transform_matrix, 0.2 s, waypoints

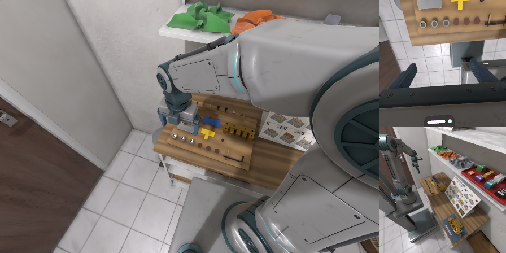R 275 307 262, 0 0 -100, 0 -100 0, 110. Base. Head 19 56. Camera -9 173 729, 53 18 -83, 32 -95 0
matrix: 1.000 0.000 0.000 0.275 0.000 -1.000 0.000 0.307 0.000 0.000 -1.000 0.262; gripper: 0.110
base: 0.000 0.000 0.000
head: 0.328 0.977

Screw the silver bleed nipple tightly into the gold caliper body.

matrix: 1.000 0.000 0.000 0.275 0.000 -1.000 0.000 0.307 0.000 0.000 -1.000 0.253
